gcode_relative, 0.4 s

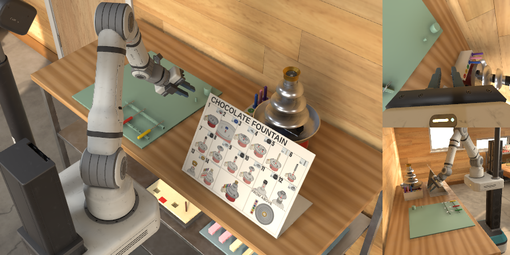R 582 195 149, 65 -32 -69, 50 -51 70, 26. Base. Camera -453 -906 1384, 50 53 -68, 71 -71 -3

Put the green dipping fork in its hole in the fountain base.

G91 G1 X-73.9 Y84.9 Z-1.0 A-18.8 B18.6 C36.3 S25.5
